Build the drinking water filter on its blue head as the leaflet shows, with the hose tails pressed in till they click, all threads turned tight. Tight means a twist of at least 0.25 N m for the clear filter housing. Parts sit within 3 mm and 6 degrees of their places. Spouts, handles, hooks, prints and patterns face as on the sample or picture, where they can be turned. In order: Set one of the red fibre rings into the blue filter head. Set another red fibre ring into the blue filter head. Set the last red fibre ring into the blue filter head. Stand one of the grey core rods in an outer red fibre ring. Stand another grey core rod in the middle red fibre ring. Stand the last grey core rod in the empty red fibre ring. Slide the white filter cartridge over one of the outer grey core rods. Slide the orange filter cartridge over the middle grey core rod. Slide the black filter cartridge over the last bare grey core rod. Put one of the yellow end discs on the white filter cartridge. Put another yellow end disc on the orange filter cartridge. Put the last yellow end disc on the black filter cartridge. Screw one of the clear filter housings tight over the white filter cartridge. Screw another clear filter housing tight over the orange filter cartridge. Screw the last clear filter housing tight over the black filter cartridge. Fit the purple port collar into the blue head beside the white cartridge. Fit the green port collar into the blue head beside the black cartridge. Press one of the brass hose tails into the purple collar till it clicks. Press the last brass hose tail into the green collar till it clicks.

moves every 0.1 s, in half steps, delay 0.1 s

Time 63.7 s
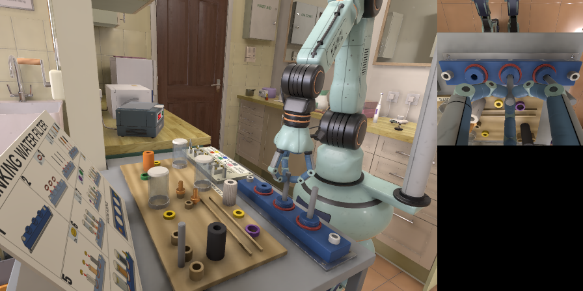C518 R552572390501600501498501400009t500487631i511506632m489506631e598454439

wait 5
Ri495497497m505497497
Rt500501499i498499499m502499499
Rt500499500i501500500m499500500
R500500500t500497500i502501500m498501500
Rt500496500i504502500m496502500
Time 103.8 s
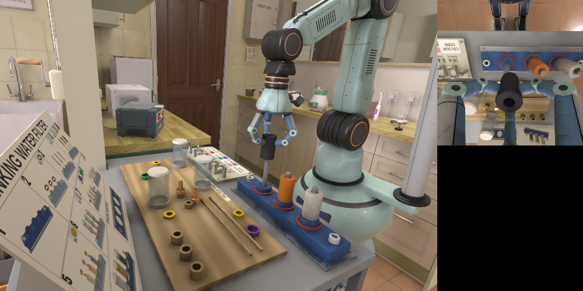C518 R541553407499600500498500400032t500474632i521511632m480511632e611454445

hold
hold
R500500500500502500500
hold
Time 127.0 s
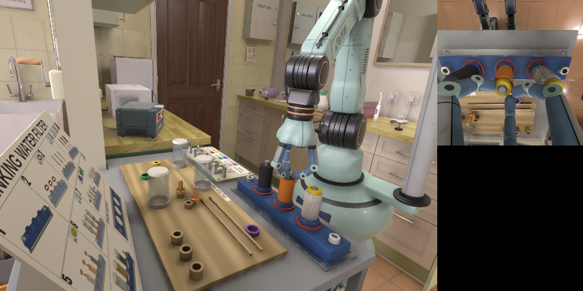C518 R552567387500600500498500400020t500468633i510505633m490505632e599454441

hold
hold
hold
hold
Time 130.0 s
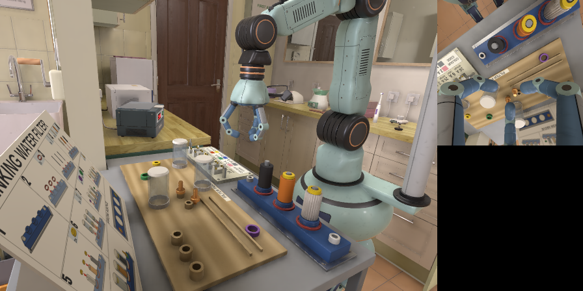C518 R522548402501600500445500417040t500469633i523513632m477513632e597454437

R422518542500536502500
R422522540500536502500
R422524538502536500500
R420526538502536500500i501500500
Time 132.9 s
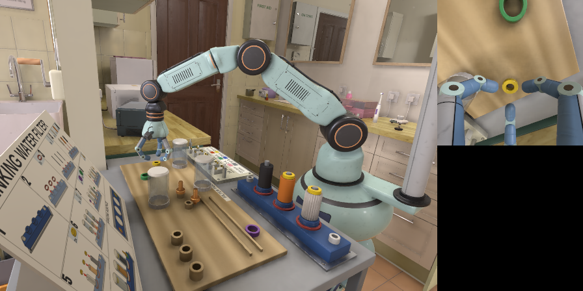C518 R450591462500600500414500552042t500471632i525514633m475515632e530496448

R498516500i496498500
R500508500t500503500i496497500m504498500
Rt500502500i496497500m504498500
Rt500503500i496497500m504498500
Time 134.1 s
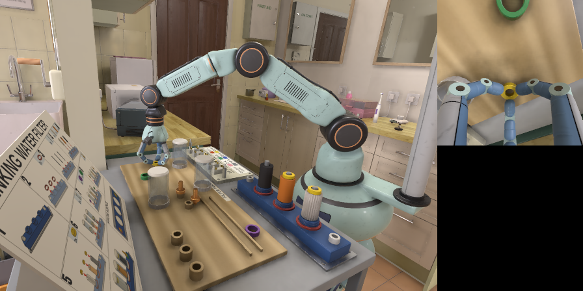C518 R450595462500600500414500552023t500480633i516509633m483509633e529497449

R502428498
R506406497
R515396492
R526402485500496500500
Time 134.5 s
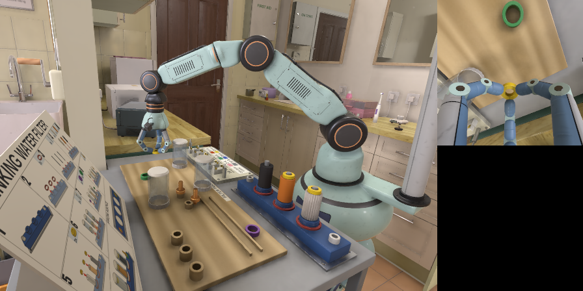C518 R451580461500600500414500552023t500480633i516509633m483509633e533491448

R542420475500470500500
R555440467500440498500
R570466459500428498500
R581484453500430500500
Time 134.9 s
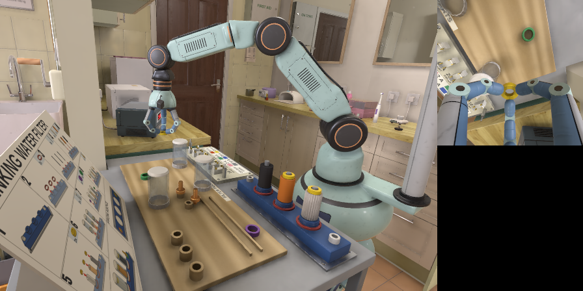C518 R459562456500600500405500531023t500480633i516509633m483509633e544479444

R590494448500432500500
R592500448500436498500
R592502446500436498500
R594500446500436498500
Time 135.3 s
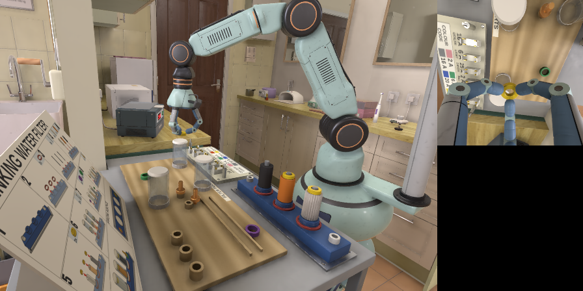C518 R478560445499600500402499480023t500480633i516509633m483509633e561467439

R592500446500438498500
R592500446498438498500
R594500446498436498500
R594500446500436498500
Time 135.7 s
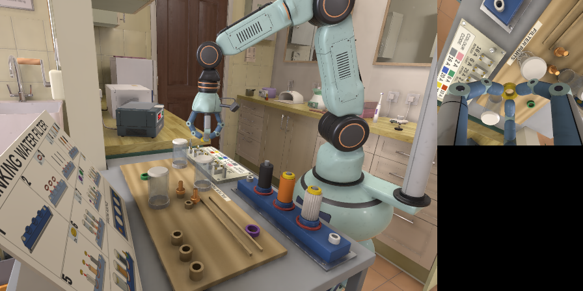C518 R499560433499600501423500436023t500480633i516509633m483509633e578459435

R592500446500436498500
R592500446498438498500
R594502446498442498500
R592502448500446498500
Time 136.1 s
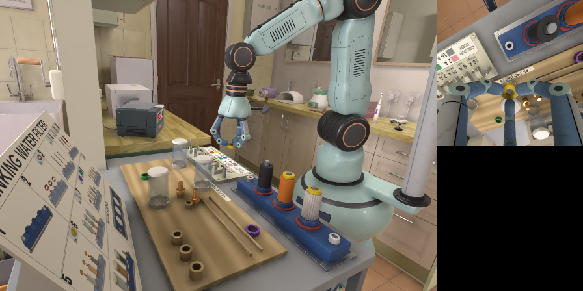C518 R517560423499600501456500410023t500480633i516509633m483509633e595455436

R581502453500456498500
R568506459498466498500
R546510472498482498500
R529510482
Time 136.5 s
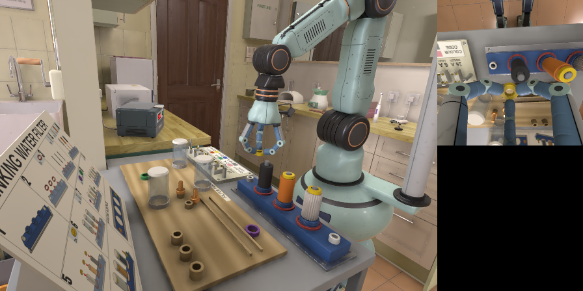C518 R537561411499600501495501400023t500480633i516509633m483509633e607454442

R514506490
hold
hold
hold
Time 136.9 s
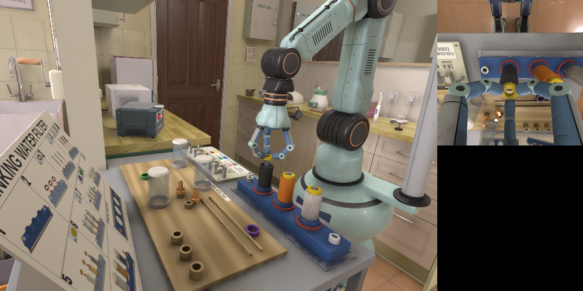C518 R541563408500600500498500400023t500480633i516509633m483509633e607454443

R500502502
R500506502
R500508502
R500510500
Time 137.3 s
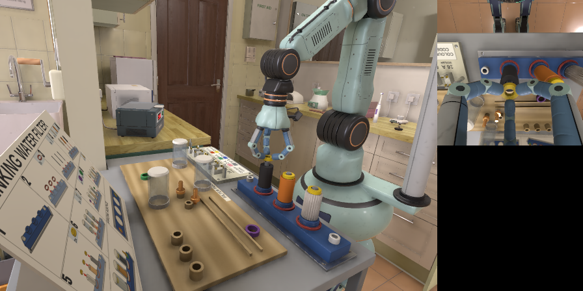C518 R541563409500600500497500400023t500480633i516509633m483509633e607454443

R500510500
R500510500
R500512500
R502512500
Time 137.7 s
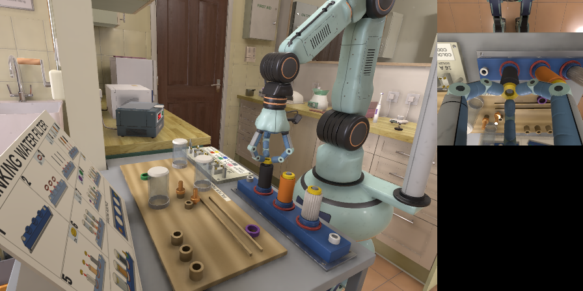C518 R541566409500600500497500400023t500480633i516509633m483509633e606454442

R502510500
R500510500
R500512500
R500500500
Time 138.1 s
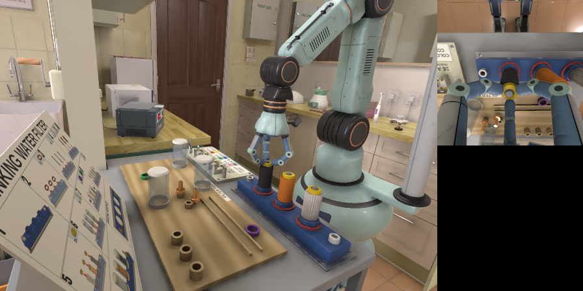C518 R542568409500600500497500400023t500479632i516509632m483509632e605454441

hold
Rt500505498i493495496m508497496
hold
hold
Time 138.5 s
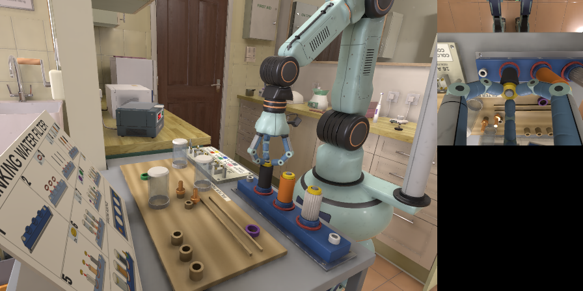C518 R542567409500600500497500400023t500479633i516509632m483510632e605454441

hold
Rt500503498i495496497m505497497
R500500502t500501499i499499499m501499499
Rt500498500i501501500m499501500
R500500500t500496500i503502500m497502500
Rt500493500i507504500m494504500
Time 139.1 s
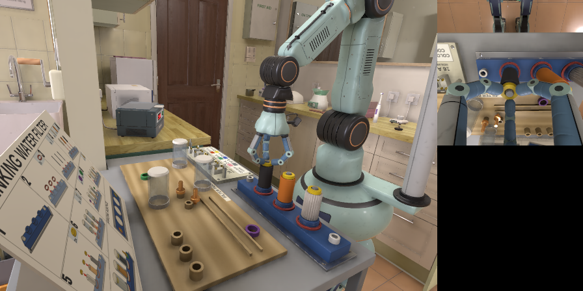C518 R542567409500600500497500400024t500478633i516509632m483510632e605454441

Rt500493500i508505500m492504500
hold
hold
R500498500
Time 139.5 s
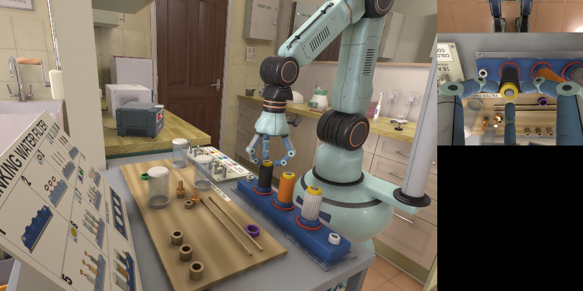C518 R542567409500600500497500400041t500471633i524514633m476514632e605454441

R500496500
R500488500
R500472500
R500462500
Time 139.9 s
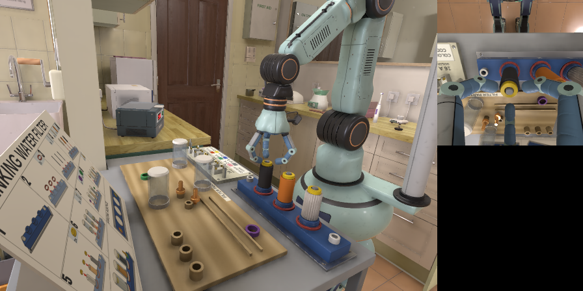C518 R542565409500600500497500400042t500471633i525515633m475514632e606454442

R500460500
R500468500
R500482500
hold
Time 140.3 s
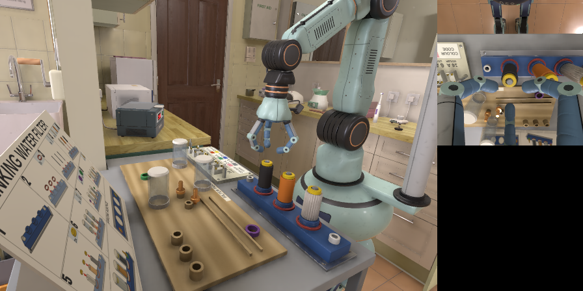C518 R542557409500600500497500400042t500471633i525515633m475514632e610454444

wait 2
Rt500497503i503502503m497502503
Rt500484512i515508512m486509512
Rt500468515i532518515m469518515
Rt500456510i536520511m464521511
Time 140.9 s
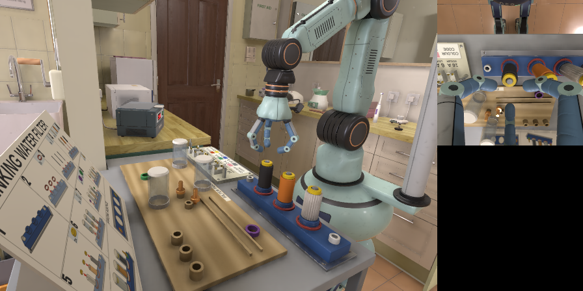C518 R542557409500600500497500400052t500466637i529517637m471517637e610454444

Rt500466503i531518503m469518503
Rt500478498i518511498m481511498
Rm491505498
hold
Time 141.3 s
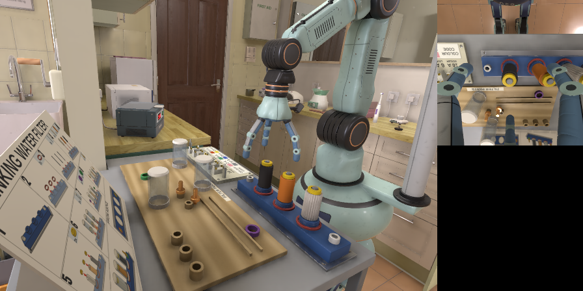C518 R542557409500600500497500400141t500422647i568539648m432539647e610454444

Rt500499500
Rt500502500i498498500m502499500
R496494501500488500500t500515500i489493500m511494500
R490488503500474500500t500513500
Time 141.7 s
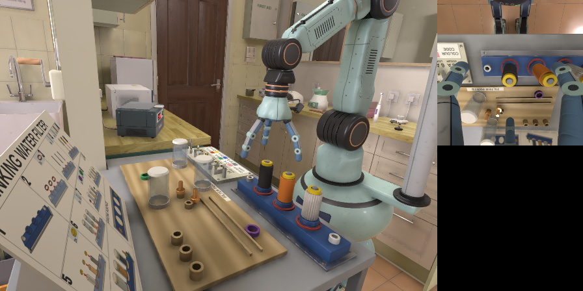C518 R542557409500600500497500400142t500418646i570541646m429541646e610454444

R479486505500468500500t500510500i490494500m510494500
R466486510500464500500t500506500i490494500m510494500
R452488512500464500500t500505500i490494500m510494500
R439492516500464500500t500505500i490494500m510494500
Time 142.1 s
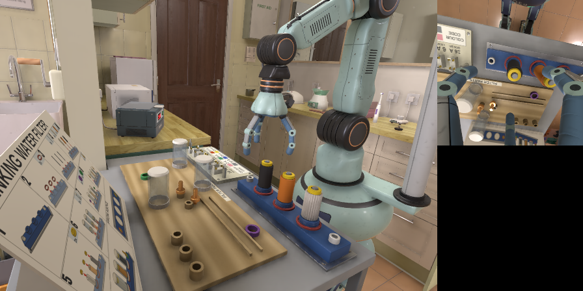C518 R537554410500600500520500402117t500433647i557533647m443533647e609454443

R427494520500466500500t500506500i490494500m510494500
R416496523500466500500t500507500i490494500m510494500
R414500523500464500500t500508500i490494500m510494500
R418504521500464502500t500509500i496498500m504498500
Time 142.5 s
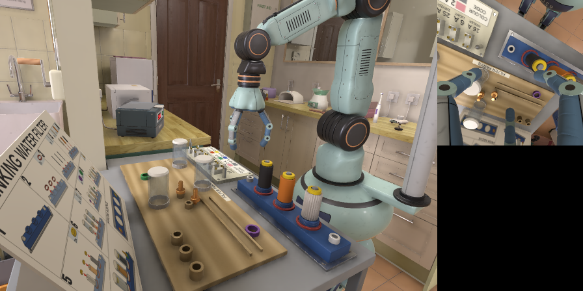C518 R522553414501600500545499411092t500440647i544525647m455526647e598454437

R431508519500464502500t500509500i496498500m504498500
R439510518500464502500t500509500m503498500
R447516515502464502500t500501500i499499500m501499500
R454520512502464502500t500503499i493496499m507496499
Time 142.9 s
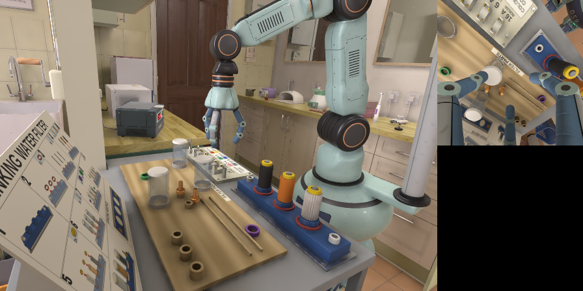C518 R506555419501600500568499427076t500451647i539522647m461523647e584457434

R464524509500464502500t500501500i499500500m501500500
R473528506500466500500t500505499i496498499m504498499
R483530504500468500500t500504500i502501500m498501500
R492528503500472502500
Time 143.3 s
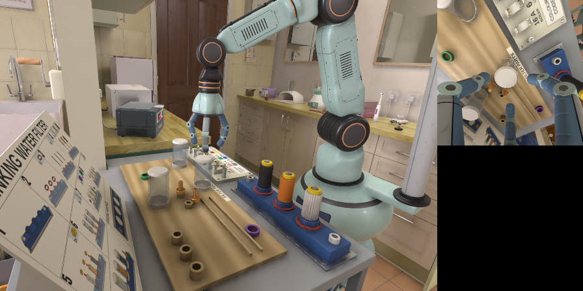C518 R497560421501600500585500448069t500454646i535520646m464521646e576460433

R498518502500482502500
hold
hold
R498512498500500500500
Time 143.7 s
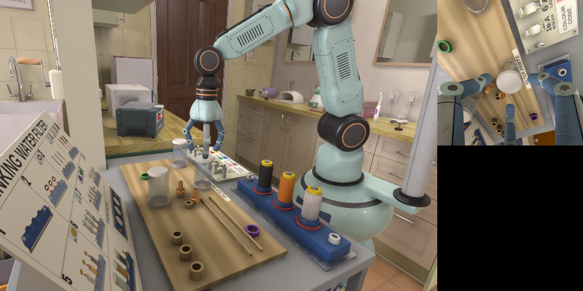C518 R496564421500600500592500460069t500457646i537521646m463521646e573461433

R499524496
R499532496
R500534500t500505500i496498500m504498500
R500528500
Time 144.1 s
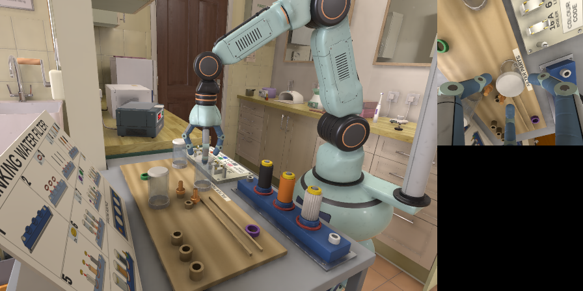C518 R496568421500600500592500461069t500457646i537521646m463521646e571462432

R500520500t500505500i496498500m504498500
R500510500t500505500i496498500m504498500
Rt500505500i496498500m504498500
Rt500505500i496498500m504498500
